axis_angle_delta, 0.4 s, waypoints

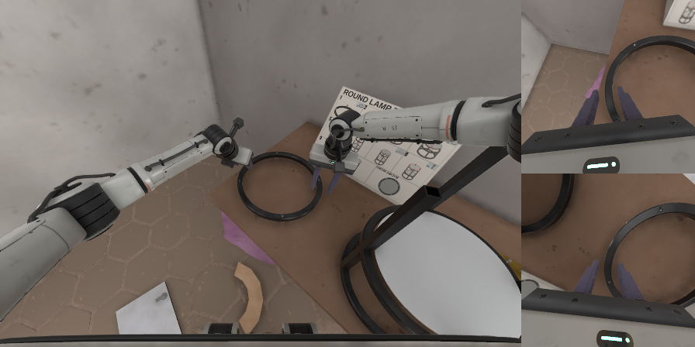R 549 -212 693, 1 -1 -100, 37 93 -1, 45. L 664 65 687, 47 -19 -86, -37 -93 0, 45. Base. Head 0 50. Camera 147 0 1244, 64 0 -77, 0 -100 0

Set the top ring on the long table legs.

right position: 0.0 0.1 -4.7; rotation: 1.00 0.02 -0.05 0.5
left position: 0.1 -0.1 -4.5
base: 0.0 0.0 0.0
